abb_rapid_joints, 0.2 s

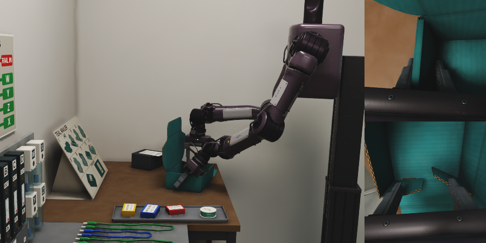R joints 18 3 -3 70 -62 -86 -24, 500 -165 80, 1 0 -100, 100 -4 1, 73. L joints 23 4 -66 58 32 -55 25, 544 42 26, 61 21 -76, -9 -94 -33, 31. Torso joints 939. Base. Camera 204 1823 589, 18 -97 -16, -98 -19 3
T_ROB_R: MoveAbsJ [18.4,3.0,-3.2,70.1,-62.2,-85.6,-23.6], vmax, fine, tool0;
T_ROB_R: g_MoveTo 73.3;
T_ROB_L: MoveAbsJ [22.8,4.2,-65.9,58.3,31.9,-55.4,25.0], vmax, fine, tool0;
T_ROB_L: g_MoveTo 30.5;
Set_torso [938.7];
Set_base [0.0,0.0,0.0];

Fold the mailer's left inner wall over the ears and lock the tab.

T_ROB_R: MoveAbsJ [14.1,5.1,-4.2,79.0,-62.3,-83.8,-21.2], vmax, fine, tool0;
T_ROB_R: g_MoveTo 51.3;
T_ROB_L: MoveAbsJ [22.2,5.0,-67.0,58.3,33.4,-53.0,25.9], vmax, fine, tool0;
T_ROB_L: g_MoveTo 45.6;
Set_torso [937.4];
